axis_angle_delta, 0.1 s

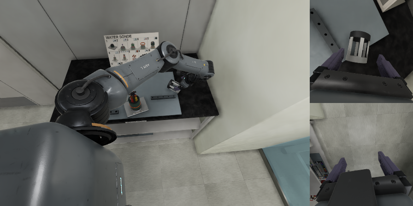R 455 -300 837, 0 0 -100, 0 -100 0, 94. L 475 610 883, -22 48 -85, 72 67 19, 94. Base. Head 78 60. Camera 174 65 1623, 10 49 -87, 98 -21 0

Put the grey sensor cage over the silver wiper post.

right position: 0.0 -0.1 0.0
left position: 0.0 -0.1 -2.7; rotation: -0.63 -0.11 -0.77 0.1
base: 0.0 0.0 0.0
